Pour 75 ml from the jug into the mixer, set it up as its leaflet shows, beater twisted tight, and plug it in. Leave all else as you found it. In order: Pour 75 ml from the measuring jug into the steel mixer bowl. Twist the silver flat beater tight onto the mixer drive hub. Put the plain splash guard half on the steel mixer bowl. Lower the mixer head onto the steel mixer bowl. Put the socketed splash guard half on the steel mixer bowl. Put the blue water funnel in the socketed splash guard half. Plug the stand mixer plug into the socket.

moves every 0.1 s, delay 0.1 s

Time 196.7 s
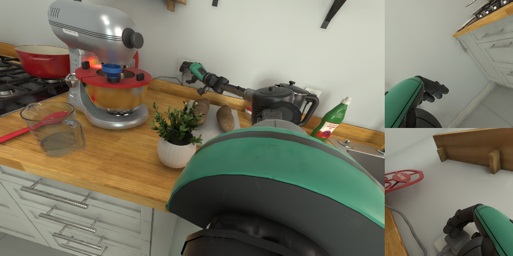C533 R503553455449552568443420519048t516515624i523578625m509578624r490540566l479539560e563534341 L383589196464591521579542455096t515512623i521394624m504394625r487393622l472396602e476589121 E434529

Rm491505503
Rm490505503
hold
hold
Rm490506503
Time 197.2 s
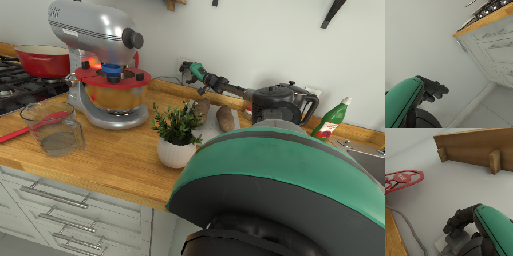C533 R503553454449552568443420519048t516515624i523578625m508577625r490540566l479539560e563534341 L383589196464591521579542455096t515512623i521394624m504394625r487393622l472396602e476589121 E434529

hold
Rm490506503
Rm489506503
hold
Rm489507503
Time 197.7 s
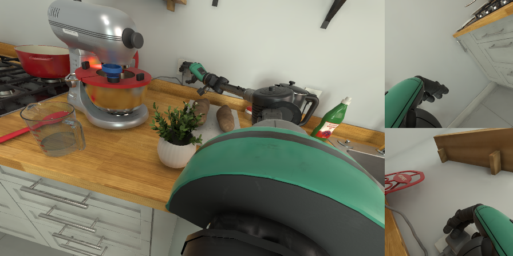C533 R502553454449552568443420519048t516515624i523578625m507577625r490540566l479539560e563534341 L383589196464591521579542455096t515512623i521394624m504394625r487393622l472396602e476589121 E434529

hold
hold
R509500505t499495500i500505500m489514503
R508498493t499489500i500511500m487522502
R507491482t500484500i500516500m487529499
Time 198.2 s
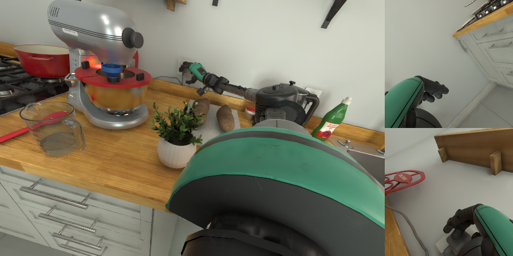C533 R503554452450553569443420520053t515513625i523581626m503580627r490540566l479539560e565533339 L383589195464591521579542455096t515512623i521394624m504394625r487393622l472396602e476589120 E434529

R505481472499503501500t500484500i500516500m487533495
R501471462m493524494
R500466458m509499500
R501465460m514488502
R501468464m512486502
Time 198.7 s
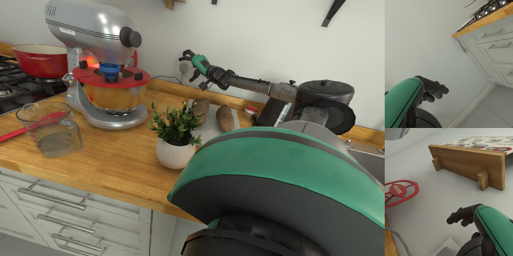C533 R504541435452553570444420523096t515494625i523599626m497610624r490540566l479539560e580523326 L383589195464591521579542455096t515512623i521394624m504394625r487393622l472396602e475589120 E434529

R501475473m507493501
R501483481m503497500
R500492490
hold
hold
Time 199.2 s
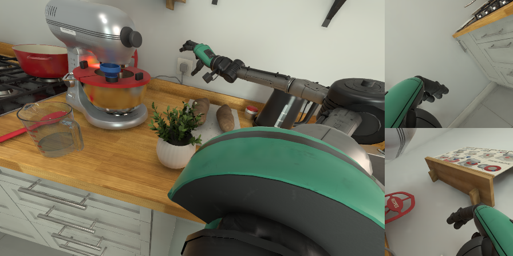C533 R504531424452553570444420523090t515494625i523599626m506599625r490540566l479539560e588519316 L383589195464591521579542455096t515512623i521394624m504394625r487393622l472396602e475589120 E434529

hold
R500499500
hold
hold
hold
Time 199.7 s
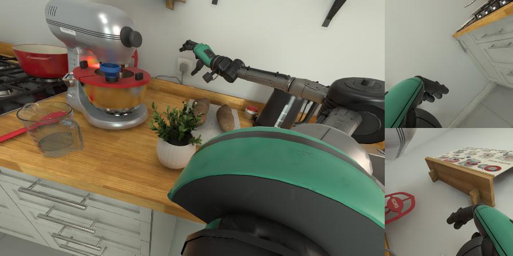C533 R504531424452553570444420523090t515494625i523599626m506599625r490540566l479539560e588518316 L383589195464591521579542455096t515512623i521394624m504394625r487393622l472396602e475589120 E434529

hold
hold
hold
hold
hold
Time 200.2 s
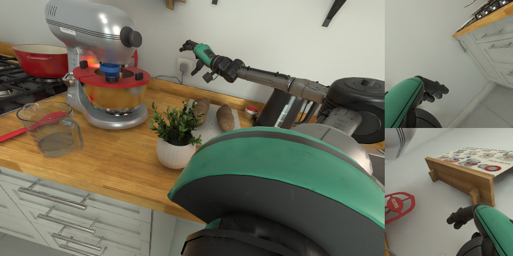C533 R504531424452553570444420523090t515494625i523599626m506599625r490540566l479539560e588518316 L383589195464591521579542455096t515512623i521394624m504394625r487393622l472396602e475589120 E434529

hold
hold
hold
hold
hold
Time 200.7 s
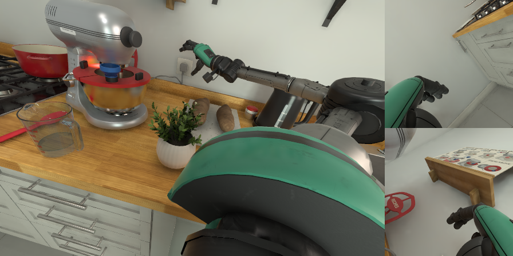C533 R504531424452553570444420523090t515494625i523599626m506599625r490540566l479539560e588518316 L383589195464591521579542455096t515512623i521394624m504394625r487393622l472396602e475589120 E434529

hold
hold
hold
hold
hold
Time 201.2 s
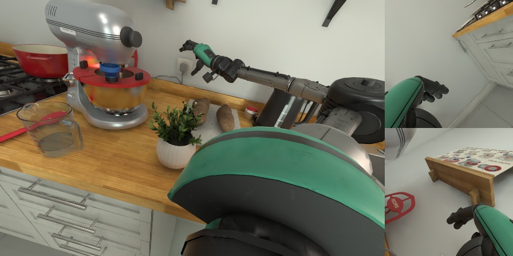C533 R504531424452553570444420523090t515494625i523599626m506599625r490540566l479539560e588518316 L383589195464591521579542455096t515512623i521394624m504394625r487393622l472396602e475589120 E434529

hold
hold
hold
hold
hold
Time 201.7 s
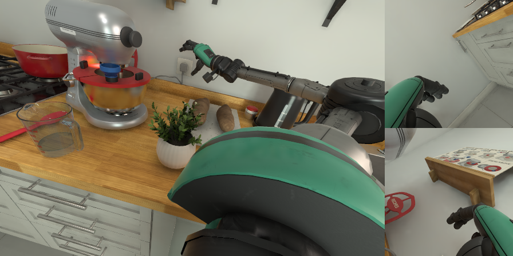C533 R504531424452553570444420523090t515494625i523599626m506599625r490540566l479539560e588518316 L383589195464591521579542455096t515512623i521394624m504394625r487393622l472396602e475589120 E434529

hold
hold
hold
hold
hold
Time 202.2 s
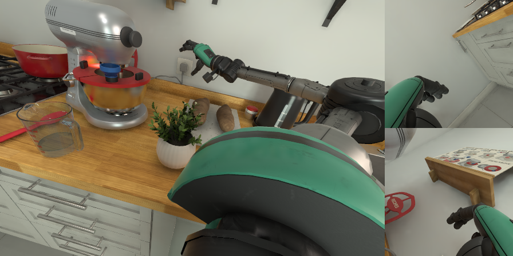C533 R504531424452553570444420523090t515494625i523599626m506599625r490540566l479539560e588518316 L383589195464591521579542455096t515512623i521394624m504394625r487393622l472396602e475589120 E434529

hold
hold
hold
hold
hold
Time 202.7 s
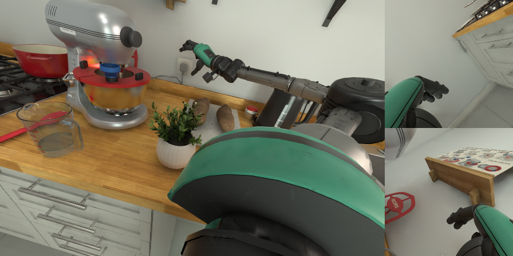C533 R504531424452553570444420523090t515494625i523599626m506599625r490540566l479539560e588518316 L383589195464591521579542455096t515512623i521394624m504394625r487393622l472396602e475589120 E434529

done
